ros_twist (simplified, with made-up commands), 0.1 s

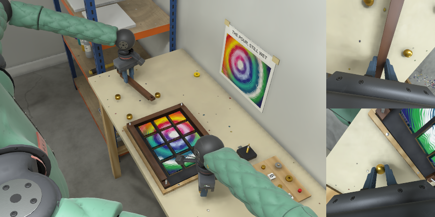R 575 -128 47, -1 0 -100, 55 83 0, 24. L 628 519 51, 0 0 -100, -99 -14 0, 21. Base. Camera 144 -589 1029, 37 61 -70, 85 -52 -1

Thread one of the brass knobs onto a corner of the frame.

right_twist: {linear: {x: 0.084, y: -0.182, z: 0.161}, angular: {x: 0.00, y: 0.00, z: 0.00}}
right_gripper: {position: 0.000}
left_twist: {linear: {x: -0.030, y: -0.187, z: 0.165}, angular: {x: 0.00, y: -0.01, z: 0.48}}
left_gripper: {position: 0.000}
cmd_vel: {linear: {x: 0.000, y: -0.001}, angular: {z: -0.01}}
